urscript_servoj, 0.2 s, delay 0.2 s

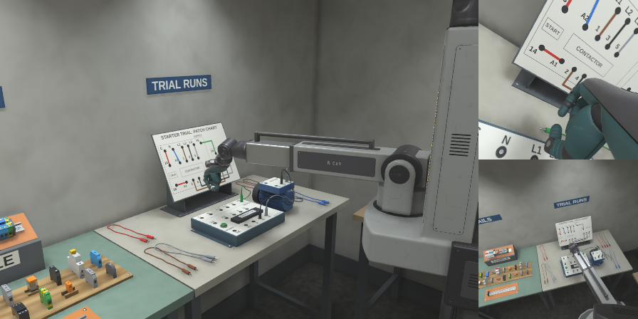R joints 7 88 160 -16 -56 29, 786 -118 125, -1 2 -100, 86 -51 -2, 1, tips 18 33 104, 19 62 104, 7 36 87, -9 31 78, -18 33 71. Torso joints 704. Base. Camera 34 1213 667, 41 -88 -26, -91 -42 -1
servoj([0.1242, 1.5441, 0.160, -0.2773, -0.9704, 0.5087])
rq_move(252)
set_thumb([0.018, 0.033, 0.104])
set_index([0.019, 0.062, 0.104])
set_middle([0.007, 0.036, 0.087])
set_ring([-0.009, 0.031, 0.078])
set_little([-0.018, 0.033, 0.071])
set_torso([0.704])
set_base([0.000, 0.000, 0.0000])

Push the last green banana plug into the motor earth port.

servoj([0.3599, 1.4957, 0.204, 0.3035, -1.0161, -0.2284])
rq_move(251)
set_thumb([0.018, 0.032, 0.104])
set_index([0.018, 0.062, 0.104])
set_middle([0.006, 0.036, 0.086])
set_ring([-0.008, 0.031, 0.078])
set_little([-0.017, 0.032, 0.070])
set_base([0.000, 0.000, 0.0002])
